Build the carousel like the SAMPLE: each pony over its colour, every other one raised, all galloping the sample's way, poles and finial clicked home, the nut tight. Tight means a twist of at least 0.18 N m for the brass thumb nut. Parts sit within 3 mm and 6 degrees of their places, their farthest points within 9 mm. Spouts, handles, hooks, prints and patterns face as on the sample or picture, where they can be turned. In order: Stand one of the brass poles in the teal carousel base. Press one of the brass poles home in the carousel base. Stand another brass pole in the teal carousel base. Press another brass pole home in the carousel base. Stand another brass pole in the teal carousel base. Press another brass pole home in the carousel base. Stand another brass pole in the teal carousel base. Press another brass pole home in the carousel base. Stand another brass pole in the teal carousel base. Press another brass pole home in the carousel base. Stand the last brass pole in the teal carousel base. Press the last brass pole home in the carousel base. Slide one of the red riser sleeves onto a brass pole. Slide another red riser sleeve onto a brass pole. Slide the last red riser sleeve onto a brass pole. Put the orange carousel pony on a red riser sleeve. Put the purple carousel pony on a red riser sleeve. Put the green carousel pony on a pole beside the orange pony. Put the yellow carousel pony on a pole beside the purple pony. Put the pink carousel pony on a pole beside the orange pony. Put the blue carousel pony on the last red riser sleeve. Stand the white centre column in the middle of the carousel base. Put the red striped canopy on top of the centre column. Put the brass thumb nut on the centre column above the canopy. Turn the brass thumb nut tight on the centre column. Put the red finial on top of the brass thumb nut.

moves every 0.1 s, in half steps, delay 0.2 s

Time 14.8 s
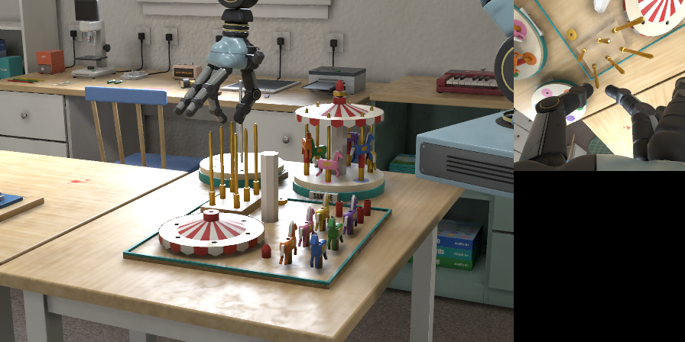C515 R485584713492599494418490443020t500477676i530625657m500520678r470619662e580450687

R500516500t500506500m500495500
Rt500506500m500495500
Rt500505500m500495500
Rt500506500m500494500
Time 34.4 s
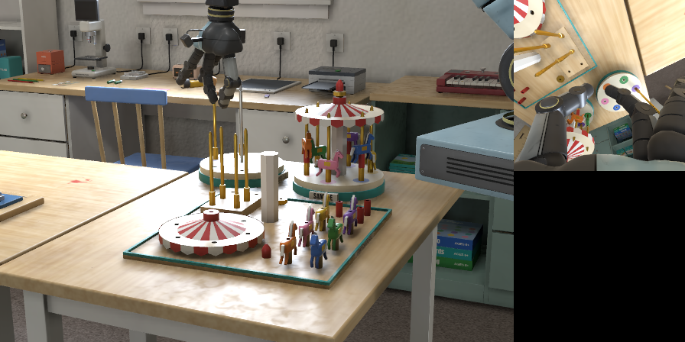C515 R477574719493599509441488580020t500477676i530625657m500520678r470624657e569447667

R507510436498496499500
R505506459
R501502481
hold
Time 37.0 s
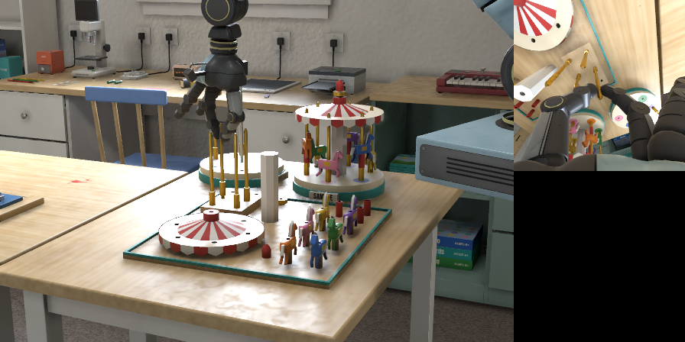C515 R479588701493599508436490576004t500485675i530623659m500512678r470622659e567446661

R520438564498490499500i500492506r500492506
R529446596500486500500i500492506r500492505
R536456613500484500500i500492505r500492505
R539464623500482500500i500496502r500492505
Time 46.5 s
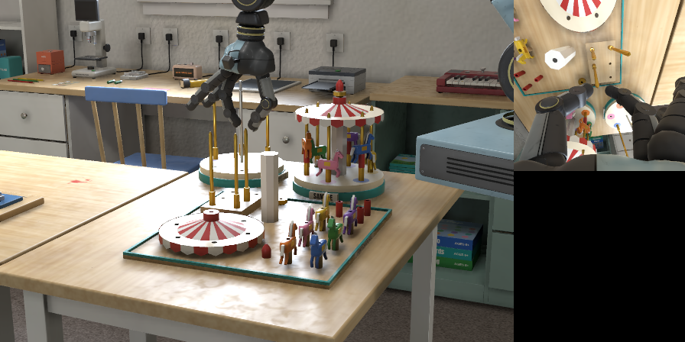C515 R493584695491599505414490550020t500477676i530624657m500521678r470622659e580438661

Rt500505500m500496500r500503497
R502504501t500505500m500496500
Rt500505500m500496500
Rt500505500m500496500
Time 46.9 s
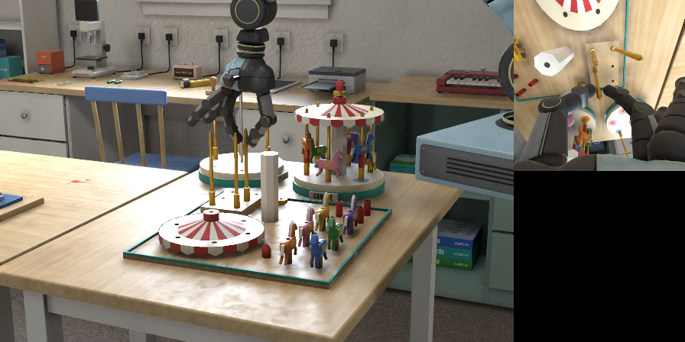C515 R493591695491599505414490550012t500482676i530624657m500517678r470621660e576441663

Rt500505500m500496500
R500498500t500502499i500500501m500496499
R500486500t500506497i500496504m500490495r500501499
R497472500t500509495i500493506m500483492r500497503
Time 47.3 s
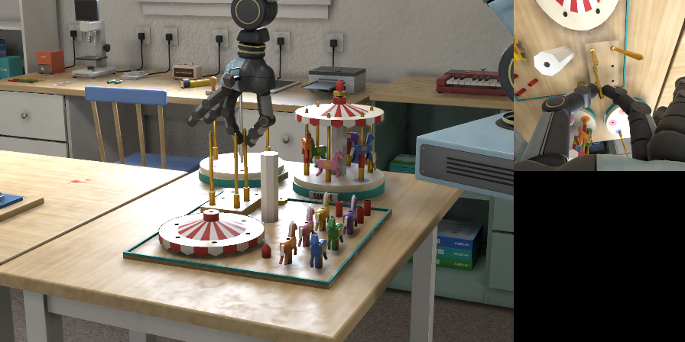C515 R493591695491599505414489550005t500486676i530624657m500514678r470621661e576441663

R491458506t500510495i500493506r500493505
R479454519t500511495i500492506m500483493r500492506
R460458552i500492506r500492506
R446466584i500492506r500492505e479528546
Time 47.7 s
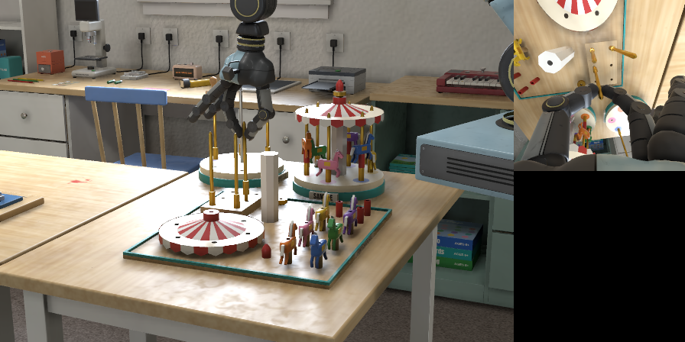C515 R493586695491599505414489550003t500487675i530619662m500513677r470617664e579440662

R440480612i500492505r500494504
R443490622i500492505
R447496624i500492505r500495503
R451500628i500492505r500496502
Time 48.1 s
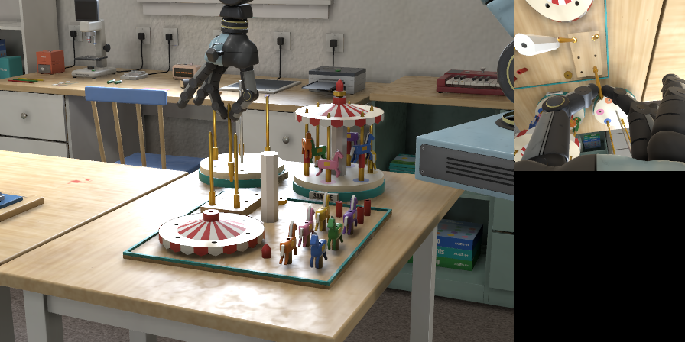C515 R483579711491600505414490550002t500487675i530610668m500513677r470607671e575444669

R461504632
R469506631502500501500r500498501
R481506617t500510496i500499500r500497501
R495504602
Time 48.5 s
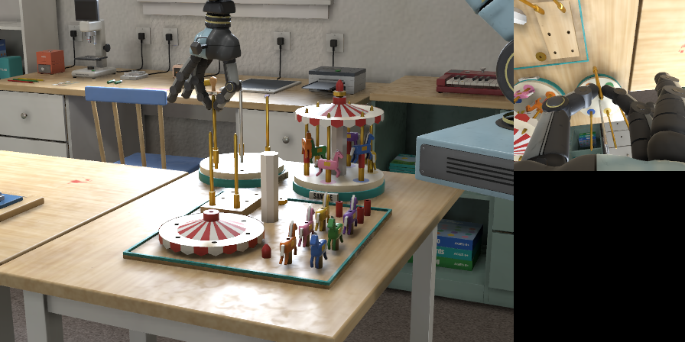C515 R473579736492600504414491550002t500487675i530601674m500512677r470602673e568456683

R503502574i500499500r500497501
R506500546i500497501r500496502
R504500518r500495502
Ri500496501
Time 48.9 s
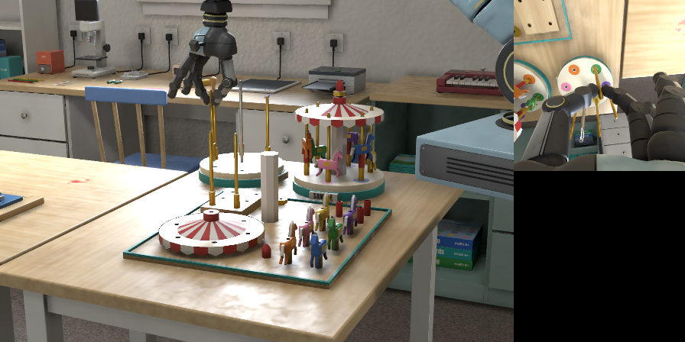C515 R471580758492600504414490550002t500487675i530599675m500512677r470599674e564467694

R502500501
hold
hold
hold
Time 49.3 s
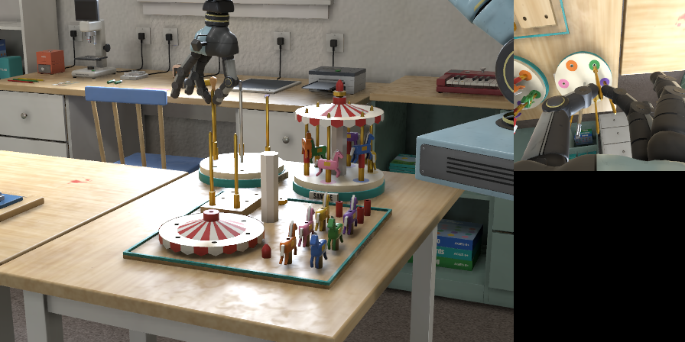C515 R471580760491599505414490550002t500487675i530594676m500512677r470594676e565467695

hold
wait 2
R501508498
R502516497502500501500
R502520497
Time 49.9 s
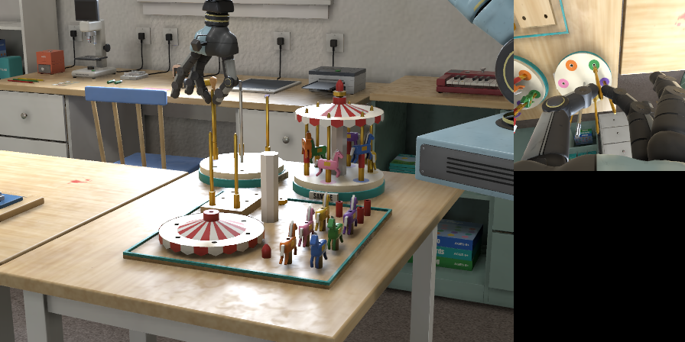C515 R471580760491599505414490550002t500487675i530594676m500512677r470594676e565467695

R501514498
R500514500
R500514500
R501514498
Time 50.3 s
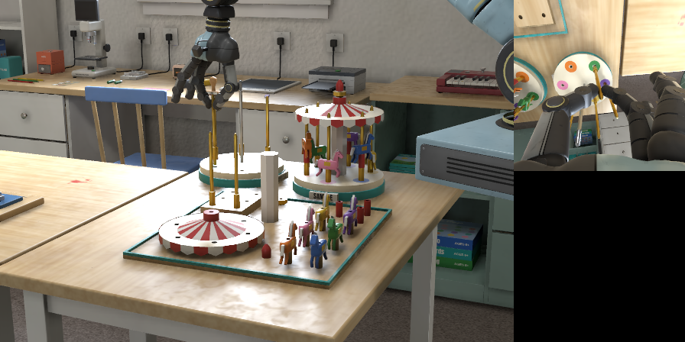C515 R471583760491599506414489550002t500487675i530594676m500512677r470594676e564468695

R501510498
R502506501
hold
hold
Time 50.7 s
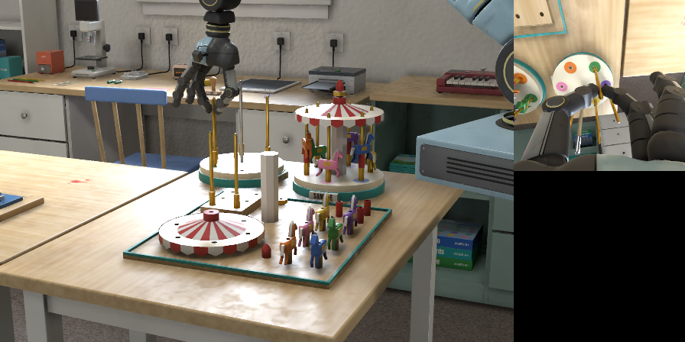C515 R471586760491599506414489550002t500487675i530594676m500512677r470594676e564469696

hold
R498506499
R500510500t500508497m500488495
R500512500t500503499m500496498
R500508500t500499500m500501500
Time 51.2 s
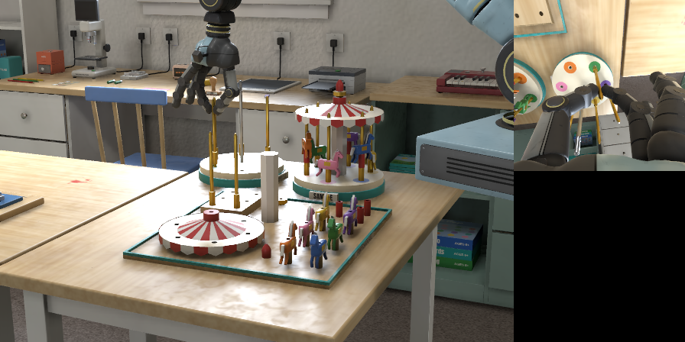C515 R471586760491599506414489550002t500487675i530594676m500512677r470594676e564469696

hold
R500506500t500499500
R500520500499500502500t500499500m500500499
R500538500500500503500t500496500i500502499m500503500r500502499
